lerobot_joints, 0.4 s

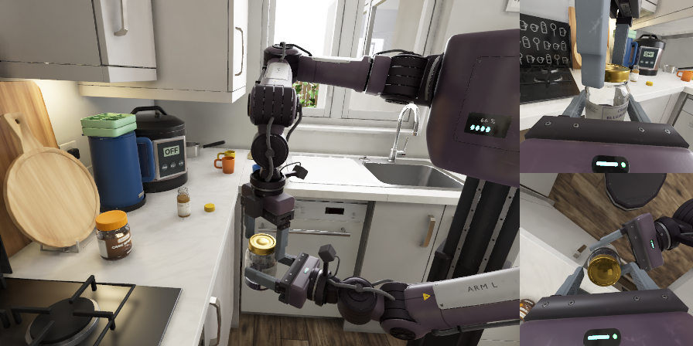R joints 101 61 -114 107 -74 1 137, 447 -302 141, 0 0 -100, 4 100 0, 85. L joints 47 -8 -116 50 37 10 -112, 449 -310 84, 32 -95 0, -95 -32 0, 69. Torso joints 891. Camera 801 42 477, -65 -68 -34, -73 68 4
{"right_j1.pos": 100.7, "right_j2.pos": 60.5, "right_j3.pos": -114.0, "right_j4.pos": 106.6, "right_j5.pos": -74.5, "right_j6.pos": 0.6, "right_j7.pos": 137.2, "right_grip.pos": 77, "left_j1.pos": 47.4, "left_j2.pos": -7.9, "left_j3.pos": -116.4, "left_j4.pos": 50.3, "left_j5.pos": 37.2, "left_j6.pos": 10.4, "left_j7.pos": -111.8, "left_grip.pos": 63, "t1.pos": 890.6}

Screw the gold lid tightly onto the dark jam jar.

{"right_j1.pos": 104.3, "right_j2.pos": 60.1, "right_j3.pos": -117.4, "right_j4.pos": 107.3, "right_j5.pos": -73.7, "right_j6.pos": 2.2, "right_j7.pos": 98.5, "right_grip.pos": 77, "left_j1.pos": 47.8, "left_j2.pos": -7.6, "left_j3.pos": -116.4, "left_j4.pos": 51.0, "left_j5.pos": 37.2, "left_j6.pos": 10.1, "left_j7.pos": -111.8, "left_grip.pos": 54, "t1.pos": 888.4}
